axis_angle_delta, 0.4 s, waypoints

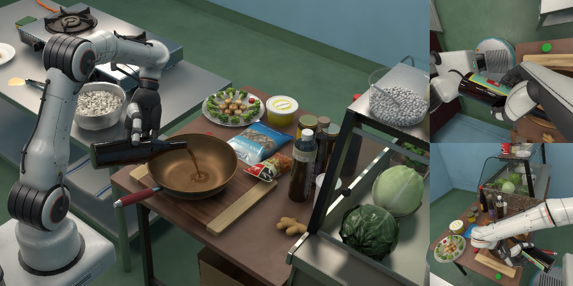R 403 42 207, -72 -65 -23, -2 35 -94, 67, tips 22 24 176, 30 111 178, 5 112 178, -18 112 173, -39 106 155. Camera -419 -940 1236, 60 50 -62, 64 -77 1

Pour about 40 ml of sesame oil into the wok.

position: -0.1 0.1 0.0; rotation: -0.35 -0.93 -0.01 2.8; gripper: 5.2; thumb: 0.2 3.8 -0.9; index: -0.1 -2.2 -0.4; middle: 0.1 -1.3 -0.3; ring: 0.0 -0.4 -0.1; little: 0.0 0.0 0.0
